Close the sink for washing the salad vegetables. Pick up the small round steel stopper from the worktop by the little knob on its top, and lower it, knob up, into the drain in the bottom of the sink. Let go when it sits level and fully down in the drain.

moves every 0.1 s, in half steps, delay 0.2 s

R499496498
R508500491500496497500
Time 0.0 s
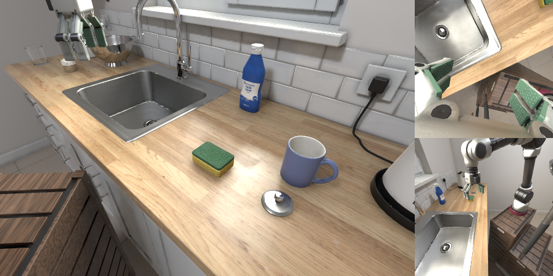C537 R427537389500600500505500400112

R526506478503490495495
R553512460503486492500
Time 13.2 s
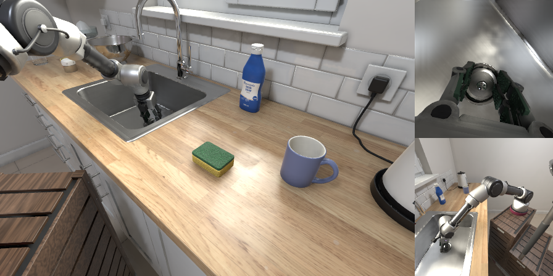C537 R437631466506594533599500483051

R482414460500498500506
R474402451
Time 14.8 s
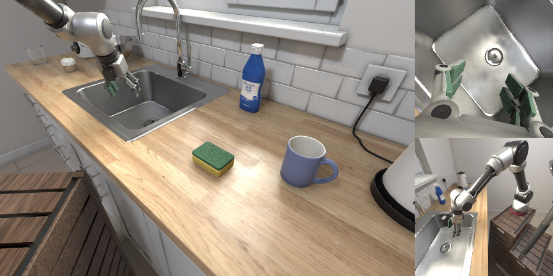C537 R423586440504594534599500489080

R499496496
hold
hold
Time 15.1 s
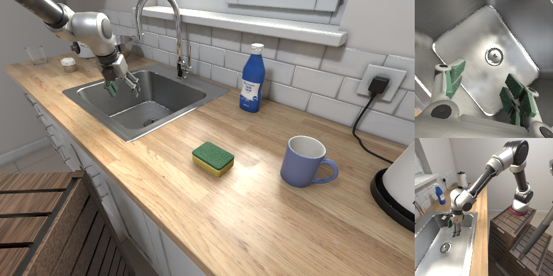C537 R423586440504594534599500489080

hold
hold
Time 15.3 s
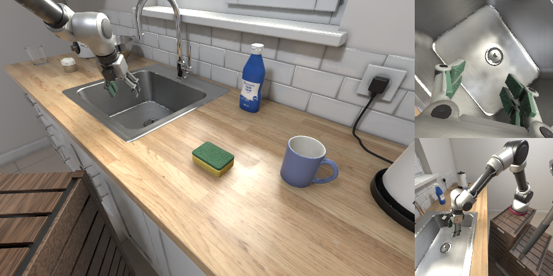C537 R423586439504594534599500489080

hold
hold
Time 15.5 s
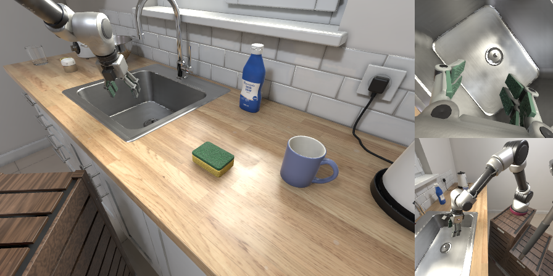C537 R423586439504594534599500489080

hold
hold
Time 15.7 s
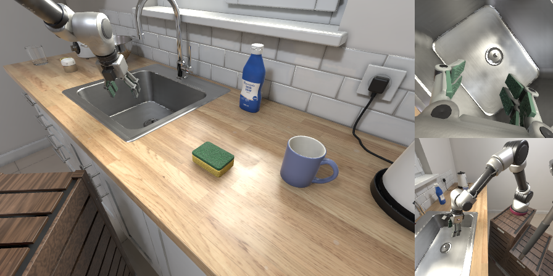C537 R423586439504594534599500489080

R497496497
hold
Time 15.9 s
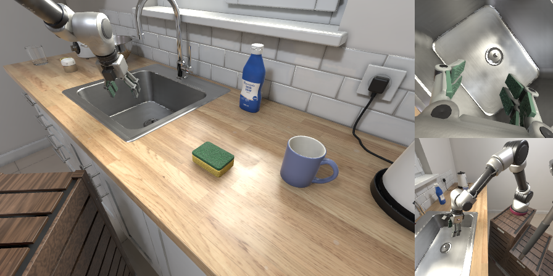C537 R423586439504594534599500489080

done
